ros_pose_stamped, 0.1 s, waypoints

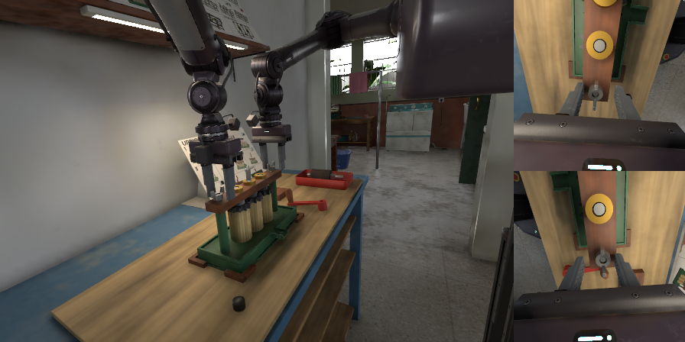R 465 -119 189, 0 0 -100, 100 -2 0, 46. L 472 132 189, 0 0 -100, -100 3 0, 46. Base. Camera 119 543 376, 51 -82 -26, -86 -50 -8
right_pose: {position: {x: 0.4649, y: -0.1190, z: 0.1888}, orientation: {x: -0.714, y: -0.701, z: 0.001, w: 0.002}}
right_gripper: {position: 0.0457}
left_pose: {position: {x: 0.4723, y: 0.1318, z: 0.1889}, orientation: {x: 0.697, y: -0.717, z: 0.001, w: 0.002}}
left_gripper: {position: 0.0457}
base: {forward: 0.0000, left: 0.0000, turn_left: 0.000}

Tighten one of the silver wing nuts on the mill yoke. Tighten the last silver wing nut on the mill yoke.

right_pose: {position: {x: 0.4503, y: -0.1377, z: 0.1895}, orientation: {x: -0.716, y: -0.698, z: 0.002, w: -0.001}}
left_pose: {position: {x: 0.4568, y: 0.1130, z: 0.1896}, orientation: {x: 0.697, y: -0.717, z: -0.001, w: 0.003}}
base: {forward: -0.0005, left: 0.0005, turn_left: 0.000}
